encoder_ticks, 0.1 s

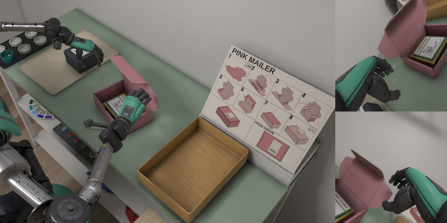R joints 68 75 -89 122 -49 -20 127, 519 -143 1015, 60 43 -67, 59 33 74, 51, tips 15 16 125, 21 82 125, 4 83 126, -13 79 122, -27 81 109. L joints 45 69 -49 111 70 -47 13, 506 235 941, 5 -12 -99, -89 44 -10, 51, tips 15 -14 125, 21 -79 125, 4 -80 125, -13 -80 122, -27 -82 109. Torso joints 292. Base. Camera 127 -915 1947, 37 55 -75, 83 -56 0
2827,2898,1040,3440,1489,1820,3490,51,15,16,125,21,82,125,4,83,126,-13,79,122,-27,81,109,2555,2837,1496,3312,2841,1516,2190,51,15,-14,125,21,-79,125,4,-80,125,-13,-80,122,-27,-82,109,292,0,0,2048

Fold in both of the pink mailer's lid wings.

2832,2896,1067,3362,1536,1939,3599,39,15,23,124,21,72,125,4,83,126,-13,71,122,-27,73,109,2545,2810,1523,3228,2953,1562,2221,32,15,-24,125,21,-70,125,4,-71,125,-13,-72,122,-27,-74,109,294,0,0,2048
